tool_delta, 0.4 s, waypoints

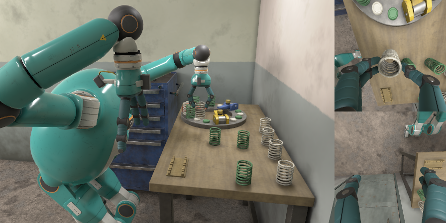R -85 218 525, 0 100 0, 17 0 98, 126, tips 0 -75 146, 12 74 147, -12 74 147. L 149 325 1089, 0 100 0, 93 0 -36, 41, tips 0 29 145, 12 -29 146, -12 -29 146. Base. Camera 1287, -1 31 95, 100 2 0

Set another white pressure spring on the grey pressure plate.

R500500500 L599465528501500435485t500480494i500516496m500516496 B500500500
